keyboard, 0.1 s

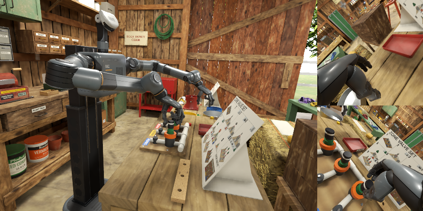R 75 290 838, 0 100 -1, 99 0 11, 37, tips 17 20 124, 26 73 125, 6 74 125, -13 40 67. L 346 302 1293, 0 100 1, -85 -1 53, 70, tips 17 -3 124, 27 -90 125, 6 -90 125, -13 -40 67. Base. Camera 431, 1 25 97, 100 -4 0

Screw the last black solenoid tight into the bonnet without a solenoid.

-
